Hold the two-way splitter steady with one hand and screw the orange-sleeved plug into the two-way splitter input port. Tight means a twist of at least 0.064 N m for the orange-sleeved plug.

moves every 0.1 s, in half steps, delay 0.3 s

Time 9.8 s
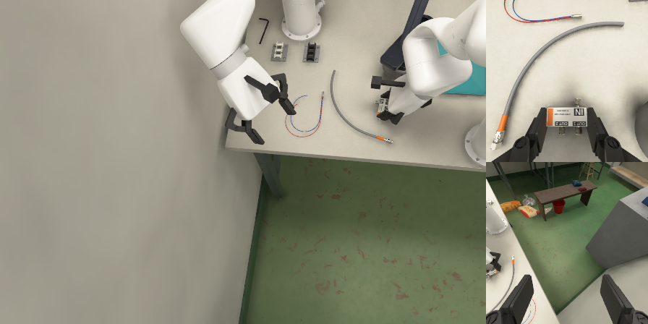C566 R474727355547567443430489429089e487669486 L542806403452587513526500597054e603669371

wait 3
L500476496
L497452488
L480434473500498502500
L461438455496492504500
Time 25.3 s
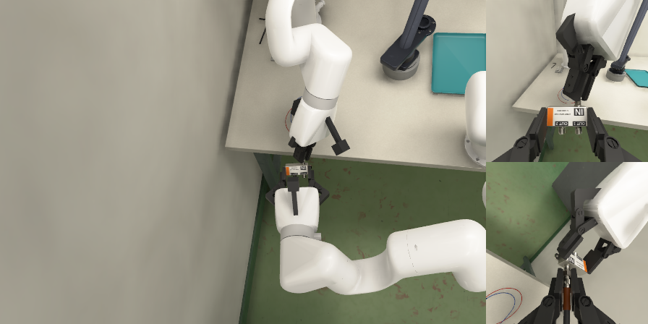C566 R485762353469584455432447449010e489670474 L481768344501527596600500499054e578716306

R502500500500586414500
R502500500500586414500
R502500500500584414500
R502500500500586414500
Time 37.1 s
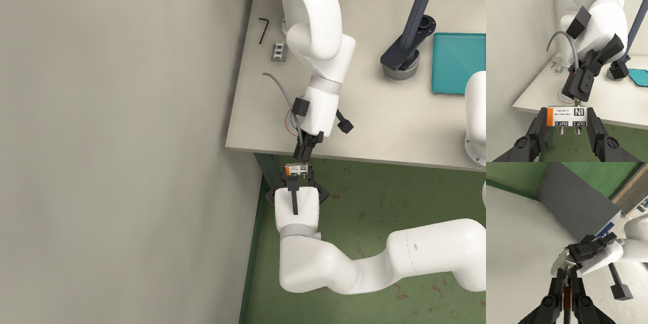C566 R485762353461549422544436438010e491669476 L481768344501528596600500499054e578716306

R498502500498584412500
R498502500496584412500
R500502500498584414500
R500502502498586412500
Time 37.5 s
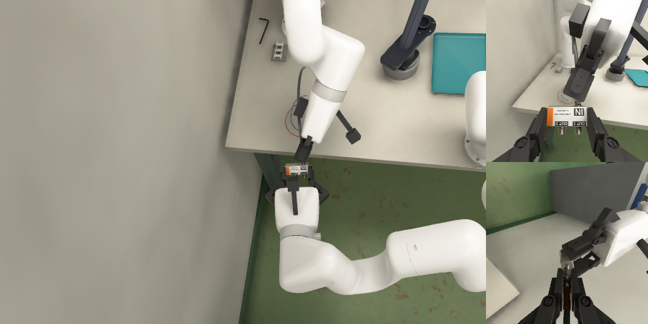C566 R485762353458570442477430432010e490669475 L481768344501527596600500499054e578716306

R500502500498586412500
R500502500498586414500
R500500500498586414500
R502500500500584414500
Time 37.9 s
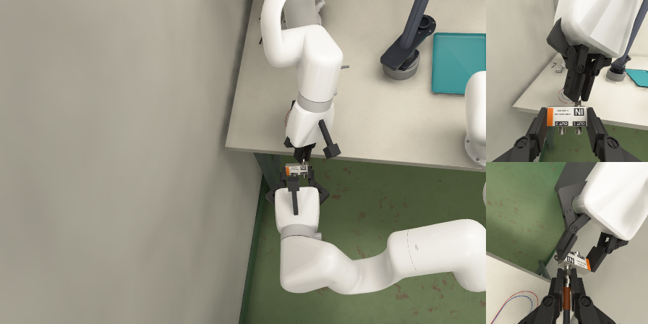C566 R485762353479590461412465466010e489670473 L481768344500527596600500500054e579716306

R502500500500584414500
R502500498500586414500
R502500500500586414500
R500498498502586414500
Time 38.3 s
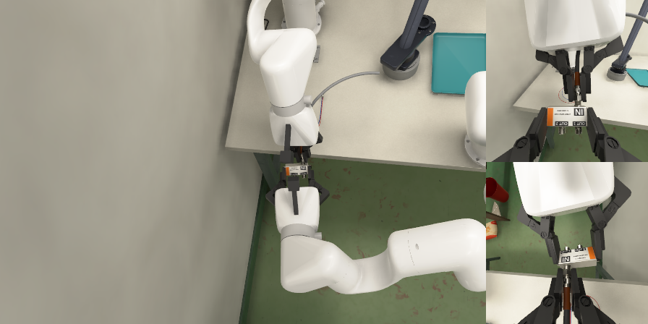C566 R485763353514592463405523522010e487670473 L481768344500528596600500500054e579715306

R500498500502586412500
R500498498502584414500
R500500500502584414500
R498500498501576422500
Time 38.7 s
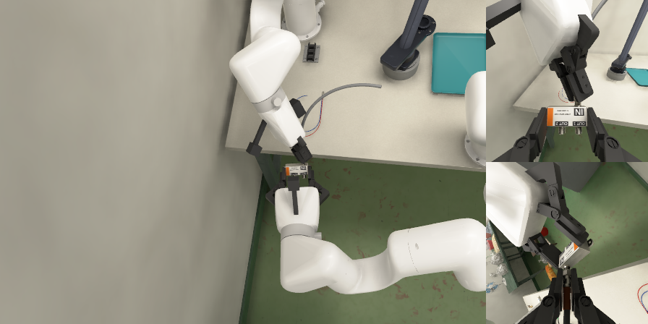C566 R486762353539575446461567563010e487670474 L481768344500528596600500500054e579715306

R498500500502558440500
R498500500503536462500
hold
hold
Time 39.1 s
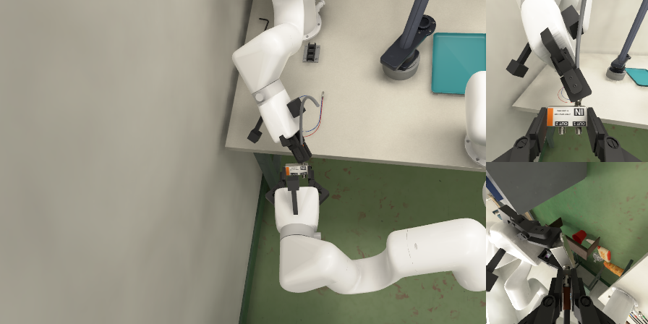C566 R486762353539551423536568564010e487669475 L481768344501528596600500499054e578716306

R498500500500500500500
hold
hold
hold
R498502500500502500510
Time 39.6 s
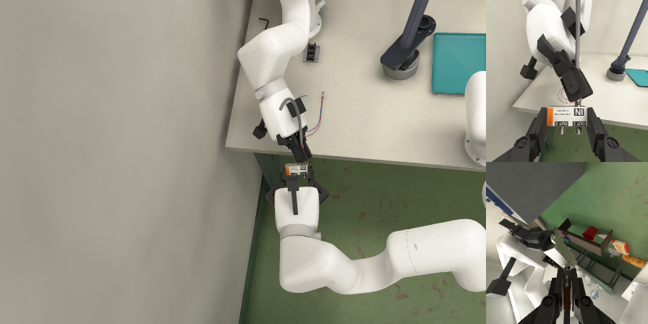C566 R486762353536548420550562560010e487669476 L481768344501527596600500499054e578716306

hold
hold
hold
hold
hold
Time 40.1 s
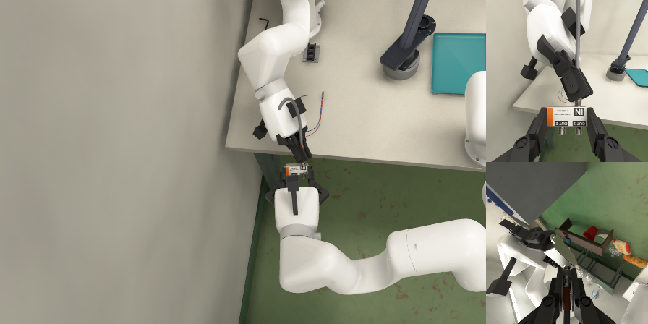C566 R485762353536547419551563559010e487669476 L481768344501528596600500499054e578716306

hold
hold
R502500498502496504500
R502500500501480520500
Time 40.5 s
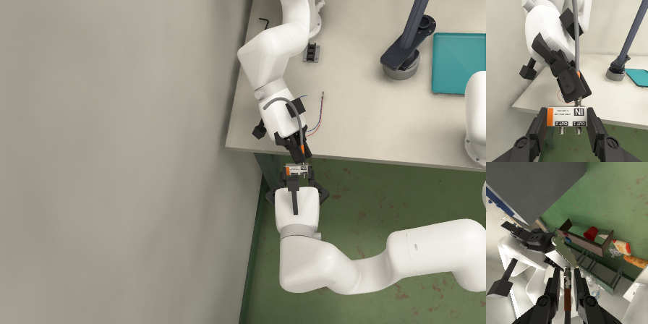C566 R485762353535547419551562559021e487669476 L481768344501527596600500499054e578716306

R502500500501460540500
R500500500500438564500
R500500500501424578500
R500500500502418586500
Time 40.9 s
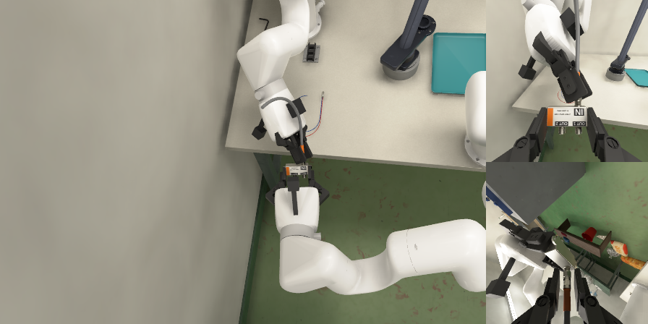C566 R485762353537549421545564562021e487669475 L481768344501527596600500499054e578716306

R500502502502416588500
R500502502502416588500
R500502502502416588500
R500500500500416586500
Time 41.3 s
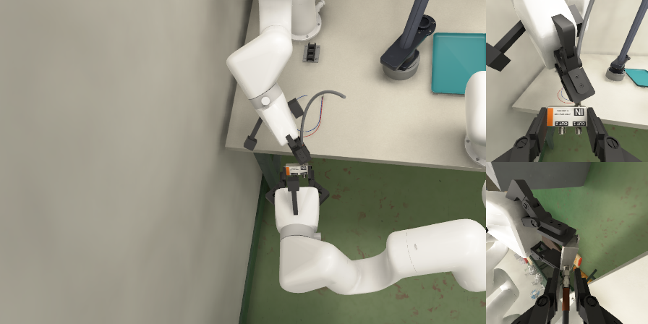C566 R485763353541570441478570568021e487669474 L481768344501527596600500499054e578716306

R498500500502416588500
R498500500502416588500
R500500500500416588500
R498500502500416588500
